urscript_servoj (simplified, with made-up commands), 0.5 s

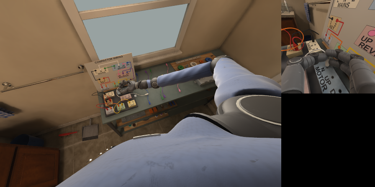R joints 55 49 -102 105 8 -4 146, 713 -22 933, 45 79 -41, 87 -49 1, 0, tips 0 -13 160, 15 1 159, -15 12 161. Torso joints 933. Base. Head -19 58. Camera 120 -30 1734, 49 -17 -85, -33 -94 0
servoj([0.9573, 0.8472, -1.7881, 1.8323, 0.1413, -0.0683, 2.5534])
rq_move(255)
set_thumb([0.000, -0.013, 0.160])
set_index([0.015, 0.001, 0.159])
set_middle([-0.015, 0.012, 0.161])
set_torso([0.933])
set_base([0.000, 0.000, 0.0000])
set_head([-0.3348, 1.0166])

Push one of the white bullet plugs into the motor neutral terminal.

servoj([0.9418, 0.8578, -1.8043, 1.8125, 0.1647, -0.0378, 2.5405])
set_thumb([0.000, 0.009, 0.144])
set_index([0.015, -0.012, 0.149])
set_middle([-0.015, -0.009, 0.149])
set_base([0.000, 0.000, 0.0006])
